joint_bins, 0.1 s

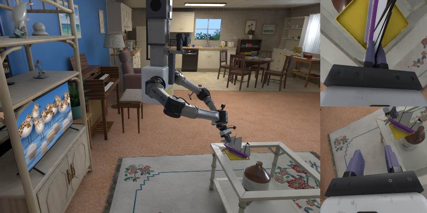R joints 90 55 -108 99 -34 52 -85, 500 -195 938, -13 81 -58, 99 16 0, 47. L joints 55 32 -99 70 -141 22 41, 596 184 617, 52 -29 -80, -49 -87 0, 3. Torso joints 451. Base. Camera 558 -1575 1539, -31 89 -35, 94 33 1

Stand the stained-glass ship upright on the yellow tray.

128 128 128 128 128 128 128 128 123 129 134 128 120 126 131 1 128 128 128 128
